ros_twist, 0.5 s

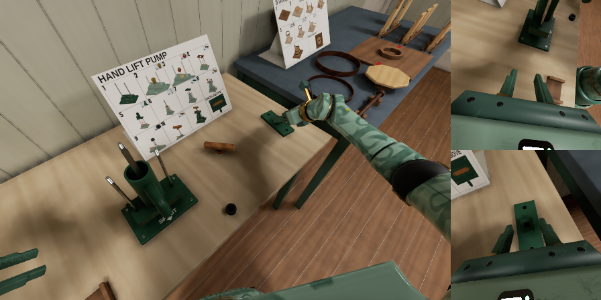R 669 -351 53, 65 26 -71, 37 -93 0, 54. L 297 354 118, 41 -58 -71, -81 -58 0, 36. Base. Head -12 52. Camera 149 -16 583, 60 -13 -79, -21 -98 0

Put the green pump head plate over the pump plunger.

right_twist: {linear: {x: 0.020, y: 0.008, z: -0.040}, angular: {x: 0.00, y: 0.00, z: 0.00}}
right_gripper: {position: 0.054}
left_twist: {linear: {x: 0.000, y: 0.000, z: 0.000}, angular: {x: 0.00, y: 0.00, z: 0.00}}
left_gripper: {position: 0.036}
cmd_vel: {linear: {x: 0.000, y: 0.000}, angular: {z: 0.000}}
head: {pan: 0.00, tilt: 0.00}
